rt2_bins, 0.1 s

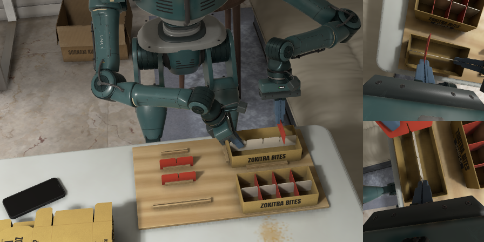R 443 110 57, 0 51 -86, 100 0 0, 1. L 417 232 112, 32 -1 -95, 1 -100 1, 0. Base. Camera 1681 -139 1301, -74 5 -67, 11 99 -4

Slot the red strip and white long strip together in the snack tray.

0 128 128 126 128 128 128 255 128 128 126 128 128 128 255 128 128 128
